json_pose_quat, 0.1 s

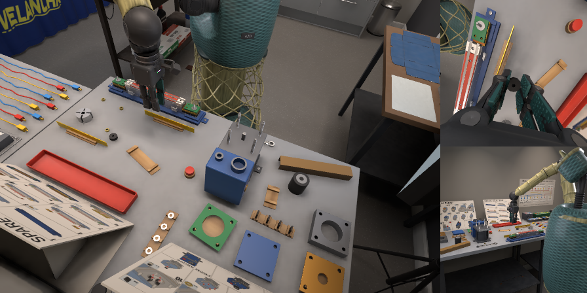R 603 -411 135, 0 -1 -100, 87 -49 1, 22. Base. Camera 1212 -364 668, -60 18 -78, 19 98 8
{"arm": {"position": [0.603, -0.411, 0.135], "rotation": [0.006, 0.863, 0.505, -0.004], "gripper": 0.022}, "base": [0.000, 0.000, 0.000]}

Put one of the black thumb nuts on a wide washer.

{"arm": {"position": [0.585, -0.366, 0.133], "rotation": [0.000, 0.742, 0.670, -0.003], "gripper": 0.000}}
